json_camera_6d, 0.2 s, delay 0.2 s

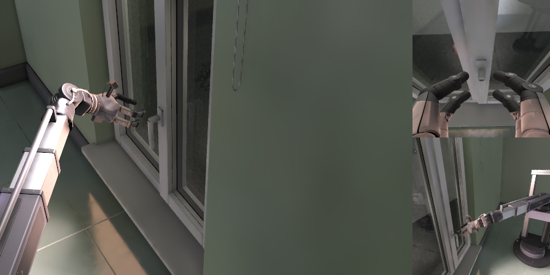R -222 -79 1744, 68 11 72, 56 56 -61, 39, tips 18 -27 147, 18 28 147, -18 28 147, -18 -28 147. Camera 1739, 3 -75 -66
{"arm": {"position": [-0.222, -0.079, 1.744], "rotation": [0.468, -0.822, -0.323, 0.558, 0.559, -0.613], "gripper": 0.039, "thumb": [0.018, -0.027, 0.147], "index": [0.018, 0.028, 0.147], "middle": [-0.018, 0.028, 0.147], "ring": [-0.018, -0.028, 0.147]}}

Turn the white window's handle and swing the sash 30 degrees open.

{"arm": {"position": [-0.224, -0.043, 1.776], "rotation": [0.470, -0.822, -0.321, 0.558, 0.559, -0.613], "gripper": 0.039, "thumb": [0.018, -0.027, 0.146], "index": [0.018, 0.027, 0.147], "middle": [-0.018, 0.027, 0.147], "ring": [-0.018, -0.028, 0.147]}}
